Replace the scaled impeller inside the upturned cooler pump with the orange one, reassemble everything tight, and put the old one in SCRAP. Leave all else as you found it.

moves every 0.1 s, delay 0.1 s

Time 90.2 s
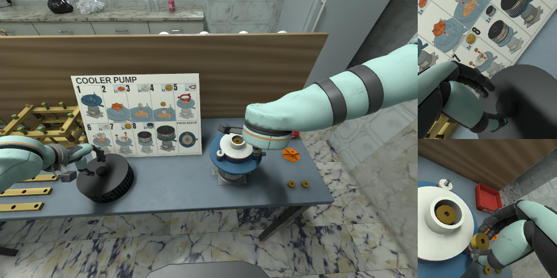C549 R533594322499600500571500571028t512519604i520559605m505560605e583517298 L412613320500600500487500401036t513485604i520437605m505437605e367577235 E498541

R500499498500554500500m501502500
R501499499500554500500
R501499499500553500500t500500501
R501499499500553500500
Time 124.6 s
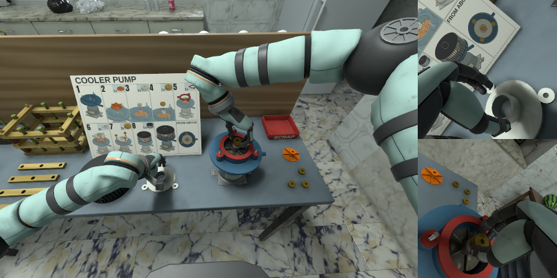C549 R519593328500600500596500473016t515525604i521553605m505554605e557523304 L457627321500600500487500401051t513492605i520429605m505429605e388595263 E498541

R499497497500445500500t498521492i497487495m500490496
R500497497500446499500
R500497498501446500500t500519493
R500498498501445501500t501518493i498489496e530493493
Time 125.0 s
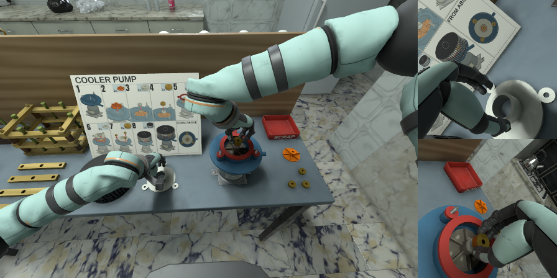C549 R519592329500600500579500562016t510526603i521552605m506555605e564515301 L457627321500600500486500401051t513492605i520429605m505429605e389595263 E498541

R501498497500445500500t502516495i498490497m499489496
R501498498500445500500
R501499498500445501500t503515495i498491497m499490496
R501499498500446501500
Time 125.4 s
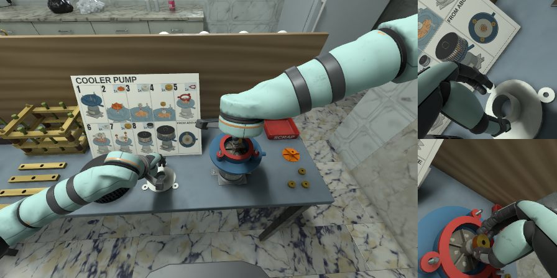C549 R519593329501600500517500599016t510525604i520551605m505555605e581515297 L457627322500600500486500401051t513492605i520429605m505429605e388595264 E498541

R501498498500448501500t503514496i498493498m500492497
R501498498500457501500
R501498499501469501500t503516495i498492497m500491496
R500497499501483501500t503516495
